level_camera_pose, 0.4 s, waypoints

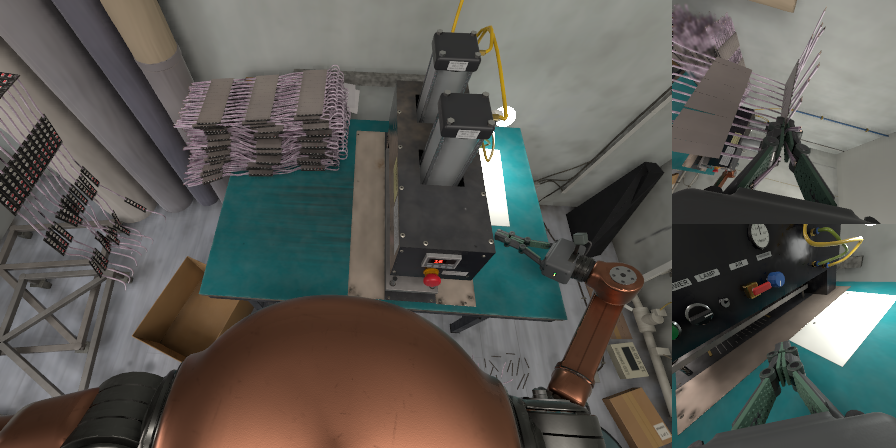R 466 831 389, -69 37 62, 67 0 74, 0. L -645 392 367, 70 5 72, 3 -100 3, 2. Camera 1693, 0 89 46, 100 0 0
R616708347431537562567500574000 L339598342570505572503400503002

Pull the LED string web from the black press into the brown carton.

R617708347431537562567500574000 L338596342569503572502400502000
